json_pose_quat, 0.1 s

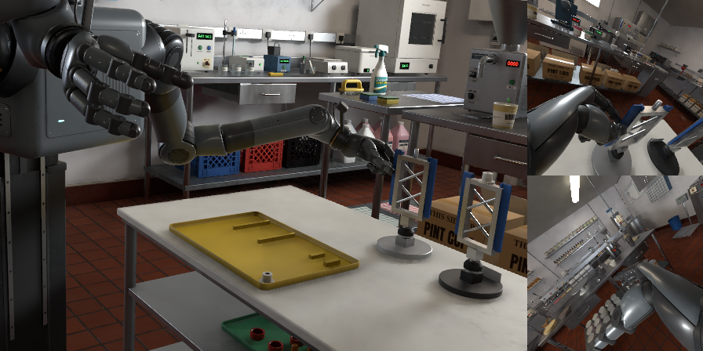R 511 -280 448, 91 32 -27, 32 -95 -4, 96, tips 17 -13 122, 29 106 123, 6 107 125, -18 107 121. L 441 661 181, 77 -38 -52, -41 -91 5, 0, tips 24 -38 124, 24 -54 122, 6 -36 73, -12 -33 68. Base. Camera 940 -792 528, -49 84 -25, 85 52 7
{"right": {"position": [0.511, -0.280, 0.448], "rotation": [0.112, -0.787, -0.119, -0.595], "gripper": 0.096, "thumb": [0.017, -0.013, 0.122], "index": [0.029, 0.106, 0.123], "middle": [0.006, 0.107, 0.125], "ring": [-0.018, 0.107, 0.121]}, "left": {"position": [0.441, 0.661, 0.181], "rotation": [0.125, 0.854, -0.171, 0.476], "gripper": 0.000, "thumb": [0.024, -0.038, 0.124], "index": [0.024, -0.054, 0.122], "middle": [0.006, -0.036, 0.073], "ring": [-0.012, -0.033, 0.068]}, "base": [0.000, 0.000, 0.000]}

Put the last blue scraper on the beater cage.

{"left": {"position": [0.441, 0.661, 0.177], "rotation": [0.124, 0.854, -0.171, 0.476], "thumb": [0.024, -0.044, 0.122], "index": [0.023, -0.048, 0.120], "ring": [-0.013, -0.033, 0.068]}}
